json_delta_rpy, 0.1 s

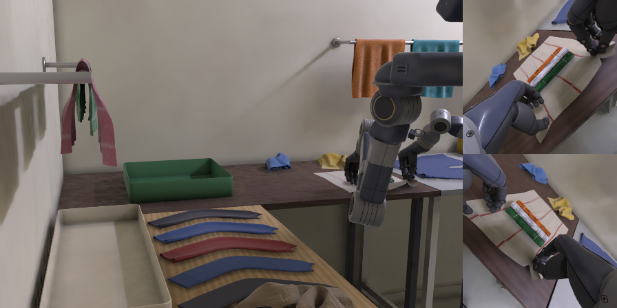R 451 -94 40, -3 -1 -100, 97 26 -3, 0, tips 16 41 125, 22 52 126, 8 49 126, -13 47 122, -28 49 110. L 446 91 29, 3 -1 -100, -98 21 -3, 31, tips 15 -24 124, 21 -70 126, 4 -70 125, -13 -70 122, -28 -72 109. Base. Camera -1116 980 468, 95 -25 -19, -26 -97 0

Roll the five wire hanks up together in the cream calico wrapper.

{"left": {"position": {"x": -0.1, "y": 0.0, "z": -1.0}}}
